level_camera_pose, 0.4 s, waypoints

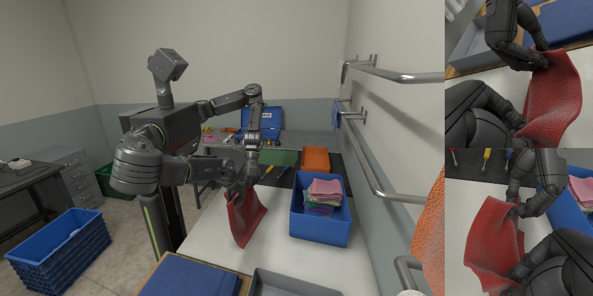R -7 492 674, -30 95 13, 86 21 46, 3, tips 14 28 106, 21 41 105, 4 45 106, -11 39 103, -23 40 92. L 56 492 767, -26 96 10, -9 -13 99, 1, tips 12 -33 104, 17 -47 105, 4 -47 106, -11 -40 103, -23 -42 92. Base. Camera 1447, -4 38 93, 100 9 0
R498623418470595513586521546003t500500500i500500500m500500500r500500500l500500500 L514623442474596510491487599001t500500500i500500500m500500500r500500500l500500500 B500500500

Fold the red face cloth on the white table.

R500612421467594514581520556000t501526490i495489495m500493497 L514611446469594513479480596000t503484494i500510496m500506497
